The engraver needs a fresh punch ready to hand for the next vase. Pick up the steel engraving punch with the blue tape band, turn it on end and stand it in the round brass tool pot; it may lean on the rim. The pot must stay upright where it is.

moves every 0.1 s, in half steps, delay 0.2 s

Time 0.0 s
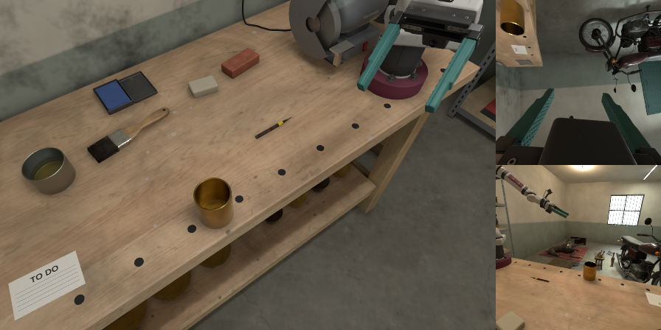C554 R546577332447543427574482435080

hold
R496506511499504498500
R492516527499512494500
R485530550500520489500
R476542569499528487500
R468554586499538483500
R464562598501546482490
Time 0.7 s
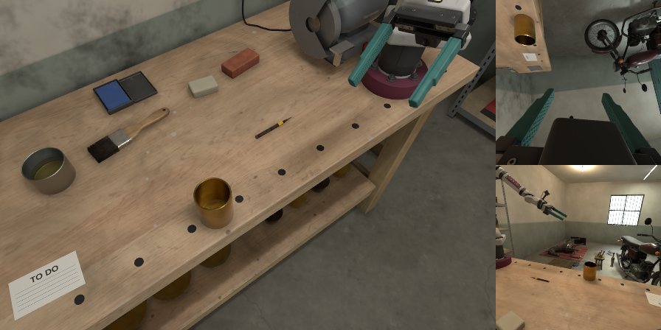C554 R542584345439547436560476424080

R462568604504550483500
R460572605504552483489
R459574601506552484500
R457576597509552485490
R456580595513550485500
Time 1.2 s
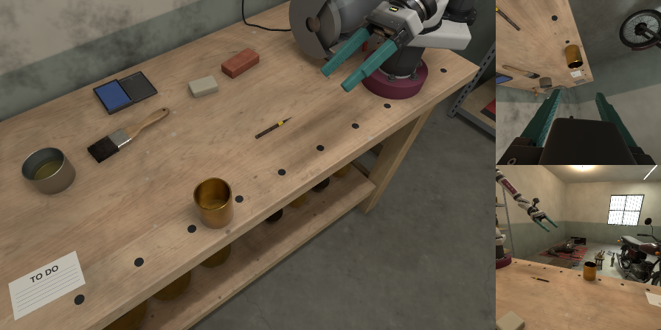C554 R533601369426557465522471407059

R457582591517546488490
R460586587519536488500
R462590584520526487489
R467592573521510484500
R468596562521494482500
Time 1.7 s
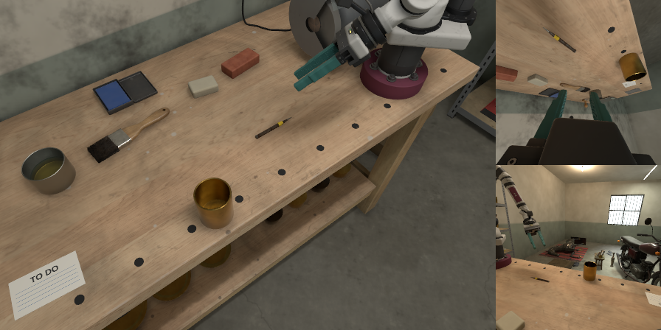C554 R522623393427569500484484403028

R470588546518482481500
R476572526513476484500
R483552512508478488500
R491532504503484492500
R496516502500492496500
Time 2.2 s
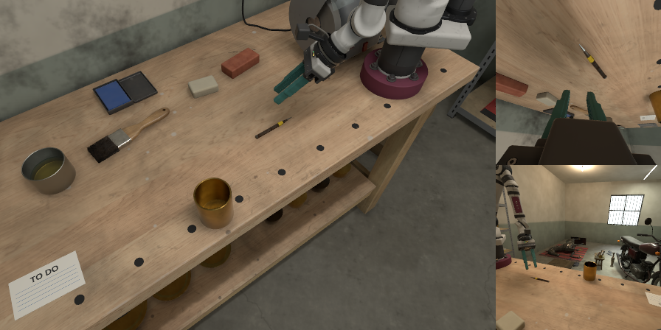C554 R514644403438578501498499400028

hold
hold
R498502501
R491512500
R484524498501500502500
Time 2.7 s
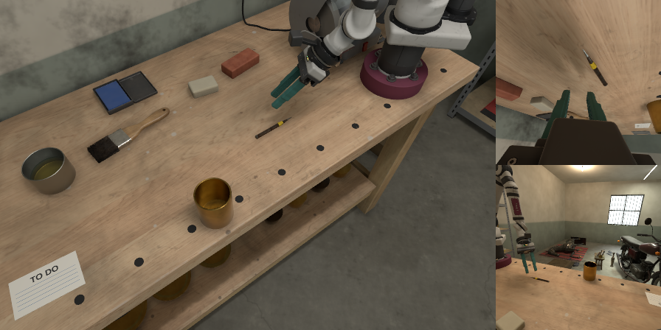C554 R514646404440580499501499400028

R478544499502500504500
R476558500
R480550500
R489534500
R496518500
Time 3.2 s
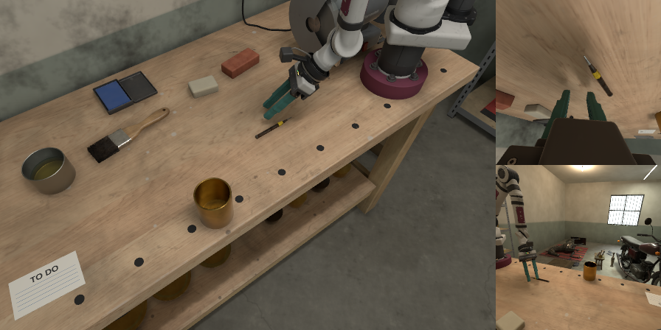C554 R508657404438579500501500400028

hold
hold
hold
R500500500500500500480
hold
hold
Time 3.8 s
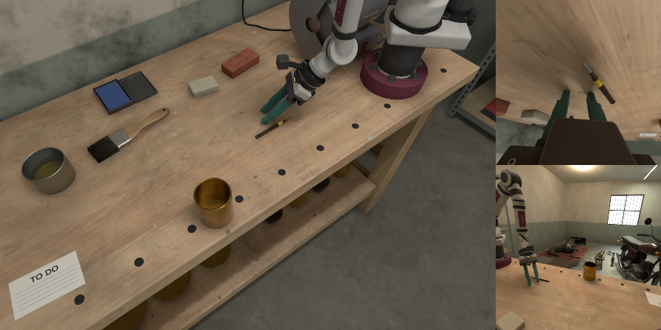C554 R508660404438579499501500400024

hold
hold
hold
R500490500498500501497
R500474500496500502500
R496448495487510501500
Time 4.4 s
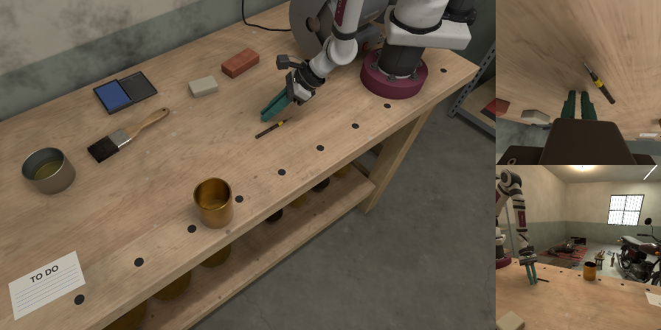C554 R508659404438579499501500400009

R493420490475528502500
R493410483463542505500
R490416478456550504500
R489430474451554502500
R486442469450554500500
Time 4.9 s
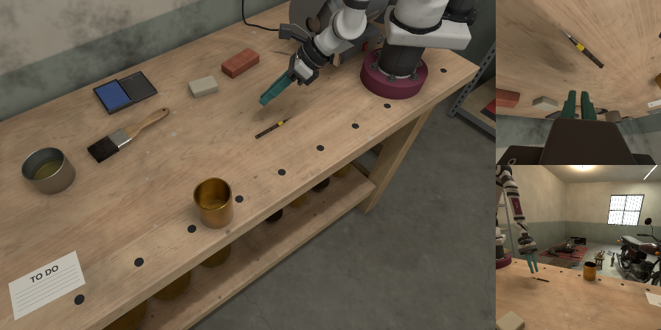C554 R506639400435576497474474407008

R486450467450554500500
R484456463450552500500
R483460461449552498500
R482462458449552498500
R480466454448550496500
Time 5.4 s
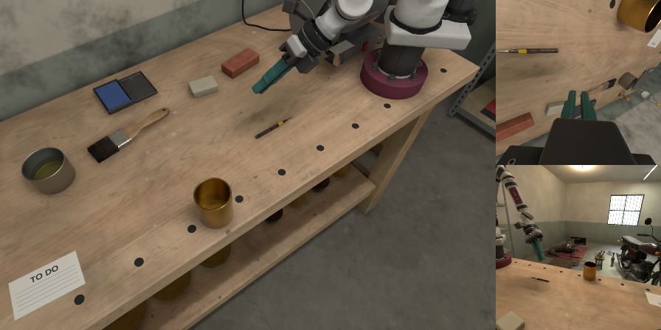C554 R502626391433574494436439453008

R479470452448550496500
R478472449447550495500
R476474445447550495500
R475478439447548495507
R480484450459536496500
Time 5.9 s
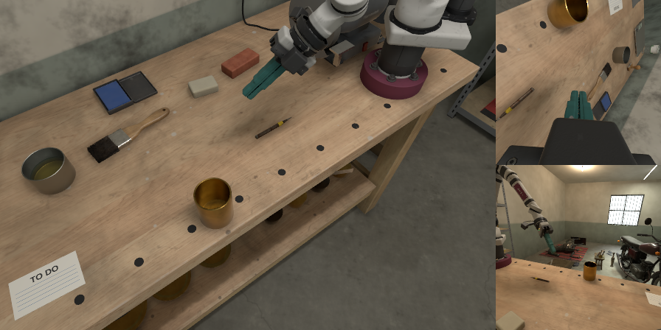C554 R496617376433573490427437527001

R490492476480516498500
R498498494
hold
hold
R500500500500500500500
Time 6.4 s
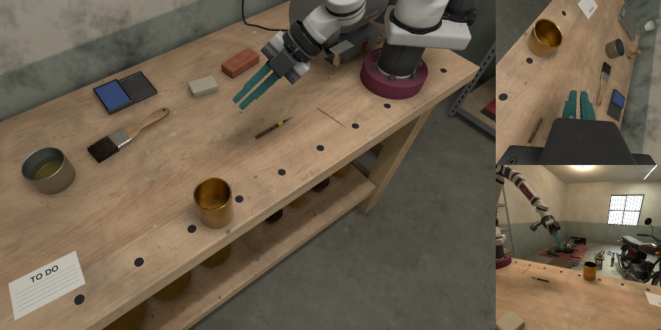C554 R494616371432573488431443544006

hold
R500502500497502499500
R500508500491510493500
R502514499484520487500
R504518498475528483500
R503520497468536477532
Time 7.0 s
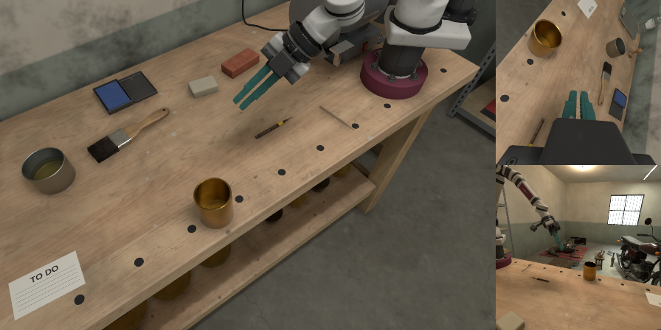C554 R494617371434574488432447550006

R499522494463542475500
R498524490458546475500
R500526489458550473500
R498524490458550473500
R498524490460552474500
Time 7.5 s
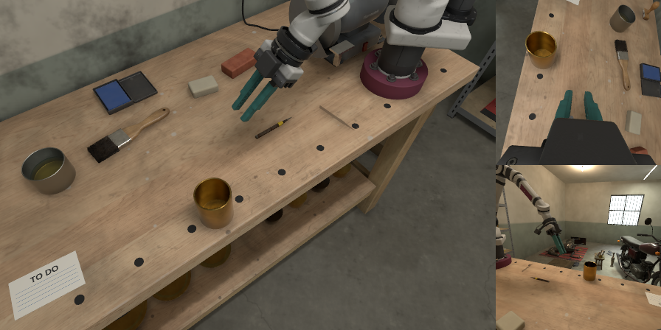C554 R494623369446583484451484585034

R499524492462552473500
R497522493462554473500
R494518492464554472500
R493516490466554471500
R492516492467554469500
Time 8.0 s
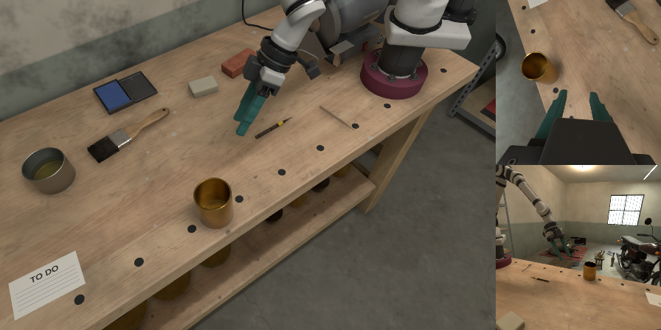C554 R493630367460588476505528596038

R494514492466552467500
R494514492467552464500
R497518493470548461500
R501522493472544456500
R507526495472540451500
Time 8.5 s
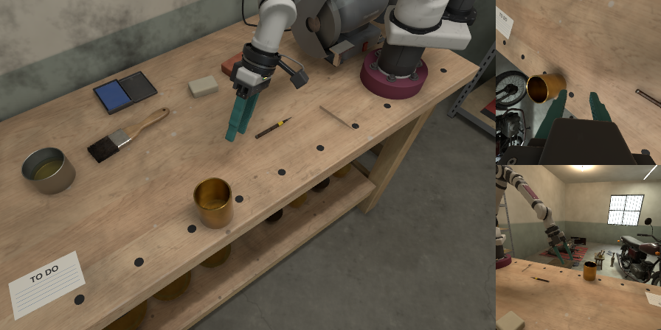C554 R491634365473590467555543571038

R512532497472534447500
R514534498473526442500
R512532497473516442500
R507528497475504452500
R503524497480496463500
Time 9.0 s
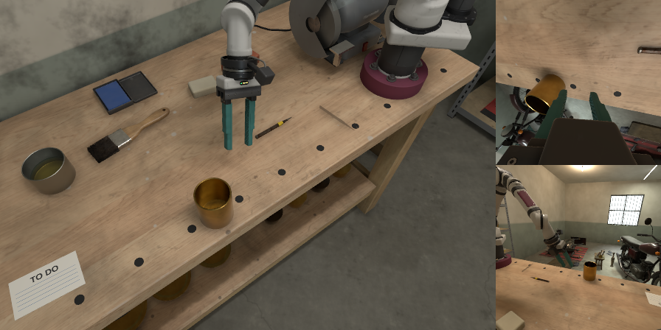C554 R494642363504585448590519539038

R503518497487494475500
R503510497493494488500
R502504499496496495500
hold
hold
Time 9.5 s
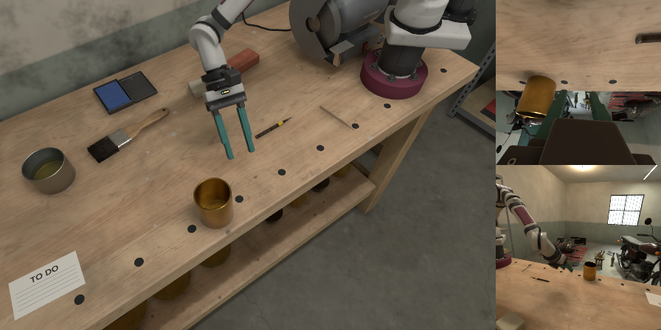C554 R495647363527574438591501541038

R502510490
R505524481
R509544474500498500500
R508556473
R508550479
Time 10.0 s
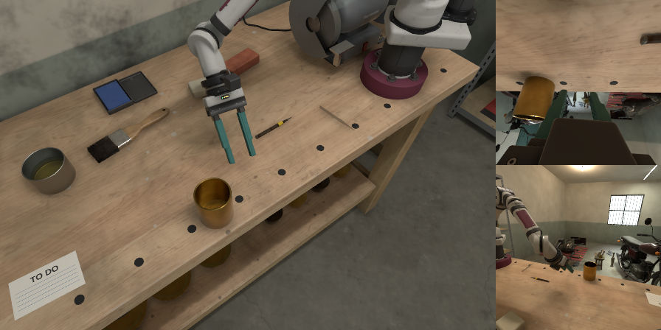C554 R496652359528573438591500542038

R504534489500500500500
R502516495
R501506497
hold
hold
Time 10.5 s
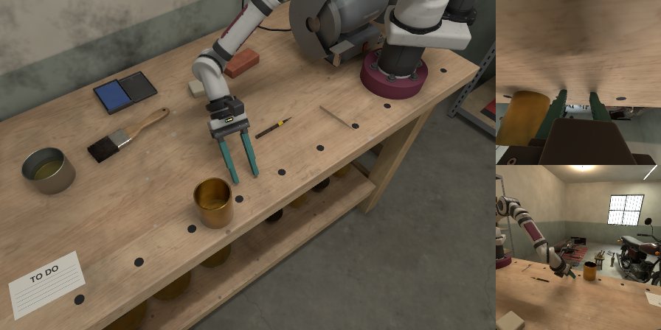C554 R497660356529573438591500542038

R498500501500500500469
hold
R500500500
hold
hold
hold
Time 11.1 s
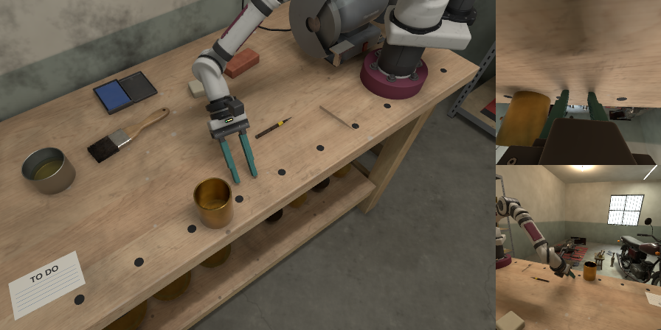C554 R497660356528573438591500542017

hold
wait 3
R500488500497504499500
R500474500497508499500
R497450499495510504500
R497428497494510511500
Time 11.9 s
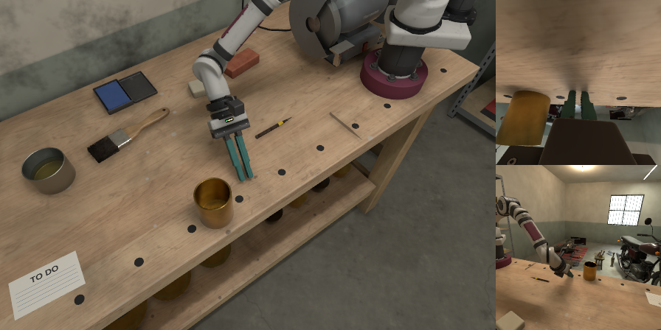C554 R497658356528573437592500540008

R494410492496504526500
R492402486496496541500
R489406479500488550500
R487414475502482556500
R486430473507476556500
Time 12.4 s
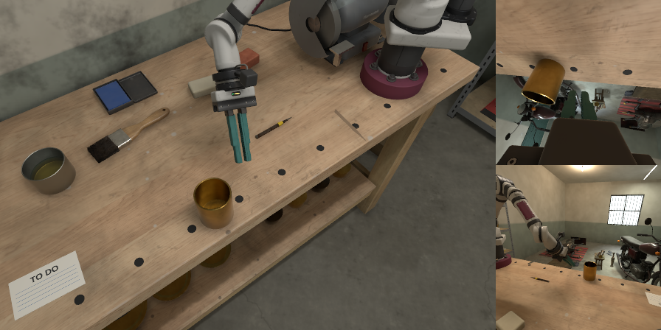C554 R495636354507574433590524537008

R485444476511472554500
R486456478514468553500
R487466480516466552500
R488472481519466548500
R486476482521464548500
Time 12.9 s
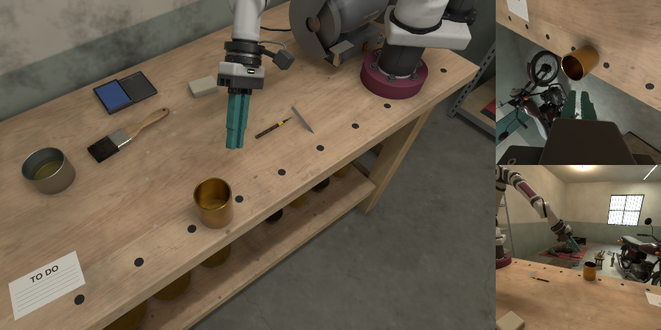C554 R491620347484578440555558560008

R484482483522462545500
R484484483522462545500
R484488483524462544500
R483490481525462542500
R482494479527460541500
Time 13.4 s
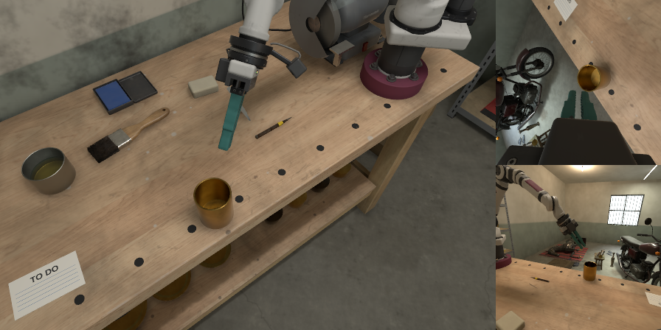C554 R487615343469579447503556583008

R482496479528460540500
R481498478528460538500
R480500478527462536500
R480500480525466533500
R483502481523472527500
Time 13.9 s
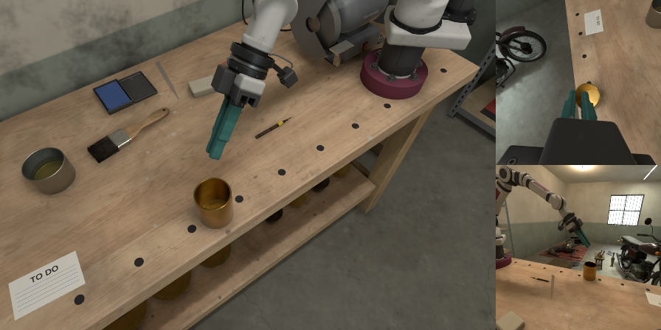C554 R482614337458578454454525585008

R487502484517480519500
R491502489512486512500
R494500496506492508500
hold
R500500500
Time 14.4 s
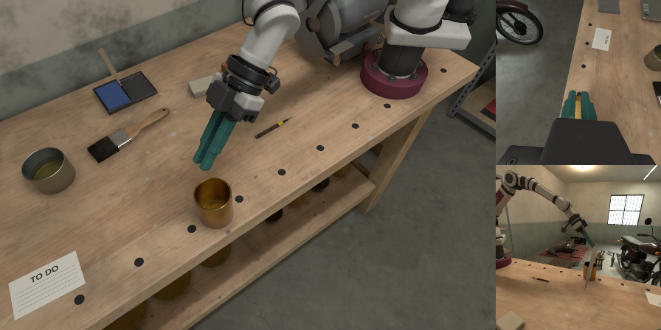C554 R478614333453577458434500575008

hold
R500502500
R500514500
R499532498
R497556497
R497576497502500499500
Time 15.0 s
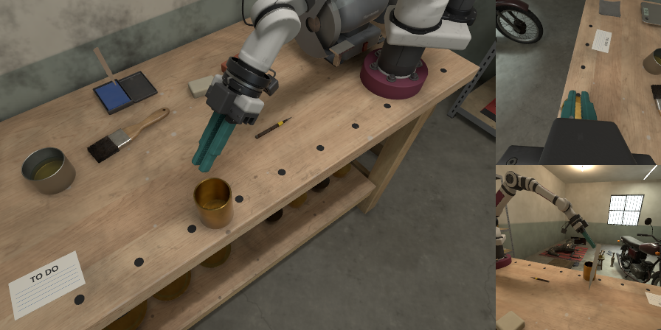C554 R478618333452577458434500575008

R497582497
R497574497
R499556498
R499538498
R500522500
